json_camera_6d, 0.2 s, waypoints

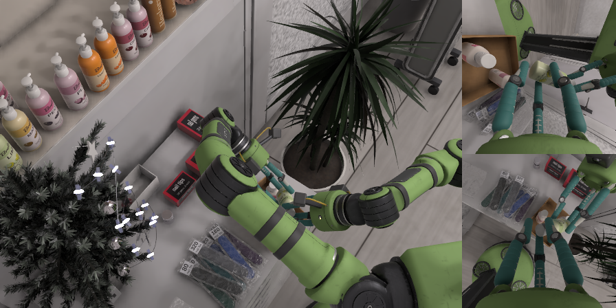R 132 136 1095, -65 15 74, -27 -96 -4, 25. L 121 94 1170, 66 70 26, 65 -36 -67, 41. Camera 1891, -3 -49 -87
{"right": {"position": [0.132, 0.136, 1.095], "rotation": [-0.709, 0.227, -0.667, -0.269, -0.962, -0.042], "gripper": 0.025}, "left": {"position": [0.121, 0.094, 1.170], "rotation": [0.378, -0.611, 0.696, 0.645, -0.365, -0.671], "gripper": 0.041}}

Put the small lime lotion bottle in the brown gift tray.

{"right": {"position": [0.132, 0.136, 1.095], "rotation": [-0.709, 0.228, -0.668, -0.269, -0.962, -0.043], "gripper": 0.014}, "left": {"position": [0.121, 0.093, 1.169], "rotation": [0.378, -0.610, 0.697, 0.645, -0.367, -0.670], "gripper": 0.056}}
